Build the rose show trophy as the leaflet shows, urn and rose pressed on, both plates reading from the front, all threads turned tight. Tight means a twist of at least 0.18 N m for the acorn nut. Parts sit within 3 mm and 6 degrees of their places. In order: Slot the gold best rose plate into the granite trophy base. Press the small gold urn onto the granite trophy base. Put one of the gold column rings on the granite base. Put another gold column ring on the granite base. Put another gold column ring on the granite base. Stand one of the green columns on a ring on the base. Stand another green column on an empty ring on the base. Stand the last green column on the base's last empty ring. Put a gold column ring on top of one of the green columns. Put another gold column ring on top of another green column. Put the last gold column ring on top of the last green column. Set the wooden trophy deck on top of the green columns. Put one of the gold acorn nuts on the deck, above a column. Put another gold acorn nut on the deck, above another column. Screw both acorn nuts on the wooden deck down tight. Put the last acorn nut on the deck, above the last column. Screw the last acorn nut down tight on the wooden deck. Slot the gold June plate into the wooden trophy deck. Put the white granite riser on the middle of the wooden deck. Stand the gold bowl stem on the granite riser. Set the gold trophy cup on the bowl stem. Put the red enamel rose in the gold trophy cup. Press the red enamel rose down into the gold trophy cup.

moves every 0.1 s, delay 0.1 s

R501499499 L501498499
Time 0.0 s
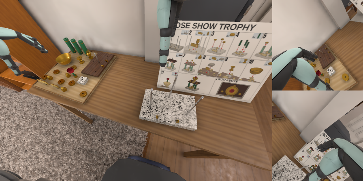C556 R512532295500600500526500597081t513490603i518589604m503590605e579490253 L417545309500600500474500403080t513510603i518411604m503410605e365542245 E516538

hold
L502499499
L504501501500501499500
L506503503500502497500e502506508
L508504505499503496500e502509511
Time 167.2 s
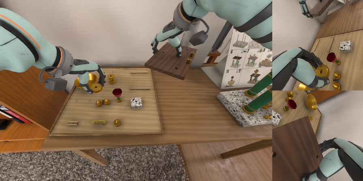C548 R529545334535590527418516555072t513498604i520583605m505583605e591530277 L466562309501600502446502416030t513486605i520444605m505443606e386529258 E500521

R528469487499515500500
R523474489500512499500
R515482493500509499500
R506491496
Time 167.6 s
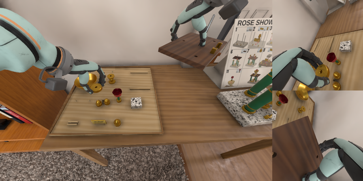C548 R541533330540589519431516571072t513498604i520583605m505583605e596520271 L466562309501600502446502416030t513486605i520444605m505443606e386529258 E500521

hold
hold
R500497499
B501497497
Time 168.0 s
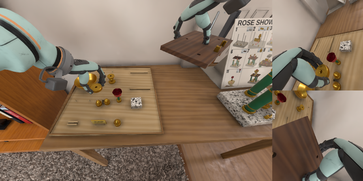C548 R541532329541590518433516572072t513498604i520583605m505583605e596519270 L466562309501600502446502416030t513486605i520444605m505443606e386529258 E500521

B504489490
B509477479
B513465469
B516455461
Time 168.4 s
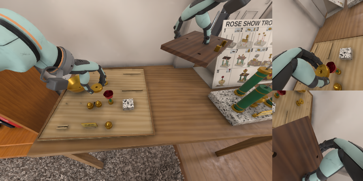C548 R542532330541589518433516572072t513498604i520583605m505583605e595519271 L467563309502600502446503416030t513486605i520444605m505443606e385529257 E500521

R504499499 B518448454
B519444450
B520443449
B519445450
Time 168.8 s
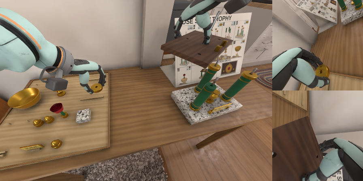C548 R542532329541590518433516572072t513498604i520583605m505583605e591519270 L467562309501600502446502416030t513486605i520444605m505443606e381529254 E500521

B517449454
B515457461
B513466469
B509477479
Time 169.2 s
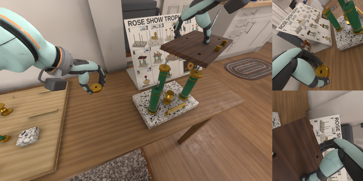C548 R541532329540590518433516572072t513498604i520583605m505583605e592518270 L466562308501600502446502416030t513486605i520444605m505443606e381529255 E500521

B504489491
hold
hold
hold
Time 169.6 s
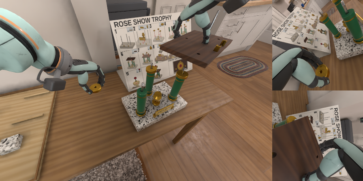C548 R541532329541589518433516572072t513498604i520583605m505583605e596518270 L466562308501600502446502416030t513486605i520444605m505443606e385529258 E500521

hold
hold
hold
hold
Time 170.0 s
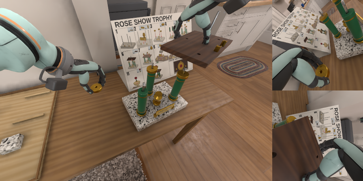C548 R541532329541590518433516572072t513498604i520583605m505583605e596519270 L466562309501600502446502416030t513486605i520444605m505443606e385529258 E500521

hold
hold
L509492497
Ri500491502 L519486494
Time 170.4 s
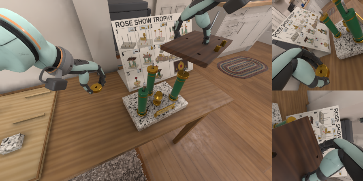C548 R541532329541589518433516572072t513498604i520583605m505583605e596519270 L467562309501600502446502416030t513486605i520444605m505443606e386529258 E500521

L528480491
L534475490501500500500
L537473489t501489498i500505498m499506497
L538472488
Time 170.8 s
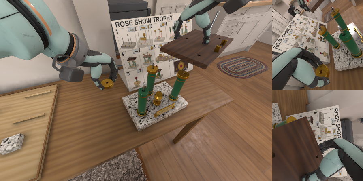C548 R541532329541589518433516572072t513498604i520583605m505583605e596519270 L480553305501600503446503416030t513486605i520444605m505443606e394524265 E500521

L538472489501500500500
L538474489t501490499i499504499m500505499
L538477488501500500500
L535483489t501489498
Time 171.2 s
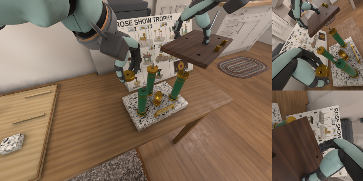C548 R541532329541589518433516572072t513498604i520583605m505583605e596519270 L497542301500600503446503416030t513486605i521444605m504443605e409514271 E500521

L523499492t501487498i499505499m500506498
L510513496t501486498i499506499m500507498
L502511498t501488498
Lt500490499i499504499m500506498
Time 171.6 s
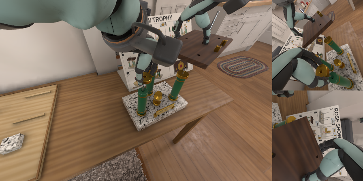C548 R541532329541590518433516572072t513498604i520583605m505583605e596519270 L506543298500600504446503416029t513486605i520444605m504443606e419511274 E500521

hold
hold
Lm500505498
hold
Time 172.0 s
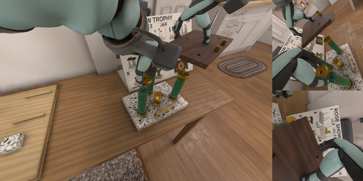C548 R541532329541590518433516572072t513498604i520583605m505583605e596519270 L506543298501600504446503416030t513486605i520444605m504443606e419512274 E500521

L498499499
L498499499
hold
L499498499
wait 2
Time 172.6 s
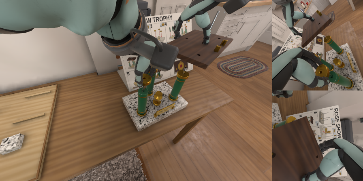C548 R541532329541590518433516572072t513498604i520583605m505583605e596519270 L505544298501600504446503416030t513486605i520444605m504443605e418512274 E500521

L500499499
L500501499499500501500
L500502499
L500503498
L500504498
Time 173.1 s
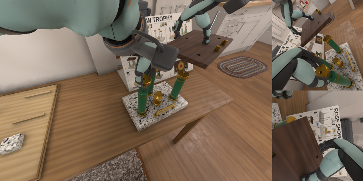C548 R541532329541590518433516572072t513498604i520583605m505583605e596519270 L505545299500600503446502416030t513486605i520444605m504443605e419512274 E500521

L499503499
Rt501514501m499493501 L499503499
L499503499
L500503499
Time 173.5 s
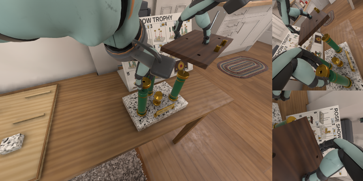C548 R541532329541590518433516572072t513498604i520583605m505583605e596519270 L505547298500600503446502416030t513486605i520444605m504443605e419513275 E500521

L500503499
L499504499t499489498
L499504499
L499504499
